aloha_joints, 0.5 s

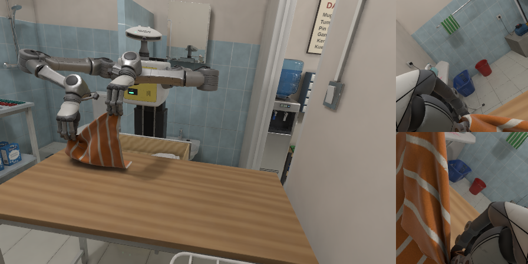R joints 83 55 -90 120 44 -63 86, 652 -96 947, 2 0 -100, 98 20 2, 0, tips 18 47 133, 25 62 135, 7 62 134, -11 57 132. L joints 83 54 -71 117 43 -85 88, 707 123 1097, 25 3 -97, -96 -8 -25, 0, tips 19 -50 131, 25 -64 135, 6 -61 134, -11 -60 131. Torso joints 685. Base. Camera 1429 492 1322, -94 -7 -34, -11 99 10
[1.447, 0.941, -1.240, 2.040, 0.746, -1.487, 1.529, 0.00, 0.019, -0.050, 0.131, 0.025, -0.064, 0.135, 0.006, -0.061, 0.134, -0.011, -0.060, 0.131, 1.452, 0.961, -1.578, 2.088, 0.776, -1.104, 1.503, 0.00, 0.018, 0.047, 0.133, 0.025, 0.062, 0.135, 0.007, 0.062, 0.134, -0.011, 0.057, 0.132, 0.685, 0.000, 0.000, 0.000]

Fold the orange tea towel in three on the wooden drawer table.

[1.323, 0.802, -1.345, 1.717, 0.405, -1.231, 1.549, 0.00, 0.020, -0.063, 0.125, 0.023, -0.054, 0.131, 0.006, -0.059, 0.132, -0.011, -0.061, 0.131, 1.419, 0.856, -1.598, 1.814, 0.878, -0.978, 1.342, 0.00, 0.019, 0.063, 0.125, 0.023, 0.049, 0.130, 0.006, 0.057, 0.133, -0.011, 0.057, 0.132, 0.683, 0.000, 0.000, 0.000]
